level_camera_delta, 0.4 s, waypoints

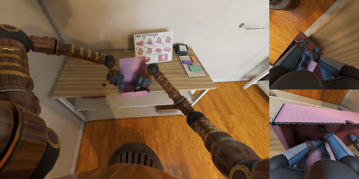R 36 778 585, -32 93 19, -81 -37 45, 0, tips 0 26 162, 35 5 190, -1 36 190, -36 3 191. L -143 734 544, 7 100 1, -99 7 -12, 0, tips 0 -26 162, 32 -5 190, -1 -38 191, -24 -4 188. Base. Head 8 55. Camera 1608, 0 82 57, 100 0 0

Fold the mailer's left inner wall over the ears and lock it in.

R480495500500486505500t500501499i496497499m500496499r488494501 L497508499499498498500t500496497i500500500m500519495r492500501 B500500500 E501500
